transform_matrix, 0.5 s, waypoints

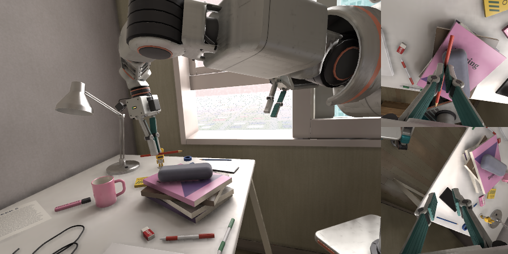R 440 158 261, -12 49 -86, -20 84 51, 34. L 387 652 191, -11 -11 -99, 76 -65 -1, 5. Camera -301 705 379, 95 -25 -18, -27 -96 -9
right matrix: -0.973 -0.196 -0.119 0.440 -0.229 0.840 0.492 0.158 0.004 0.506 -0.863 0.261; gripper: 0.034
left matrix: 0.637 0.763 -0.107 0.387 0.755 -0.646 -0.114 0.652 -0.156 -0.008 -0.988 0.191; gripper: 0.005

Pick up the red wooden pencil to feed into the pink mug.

right matrix: -0.931 -0.270 -0.245 0.406 -0.361 0.591 0.721 0.250 -0.050 0.760 -0.648 0.244
left matrix: 0.546 0.823 -0.156 0.411 0.790 -0.568 -0.232 0.439 -0.280 0.003 -0.960 0.200; gripper: 0.000
